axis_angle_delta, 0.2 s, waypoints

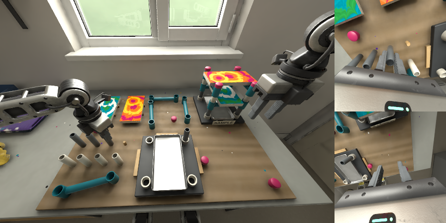R 346 -299 216, 0 0 -100, -3 -100 0, 41. L 374 231 79, 0 0 -100, -51 -86 0, 21. Base. Head -2 45. Camera 122 -3 463, 71 -3 -71, -4 -100 0

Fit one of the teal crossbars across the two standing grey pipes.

right position: 0.4 1.3 1.3; rotation: -1.00 0.04 0.00 0.5; gripper: 4.2
left position: 0.0 -0.4 2.9; rotation: 0.40 0.16 0.90 0.1; gripper: 1.1
base: 0.0 0.0 0.0
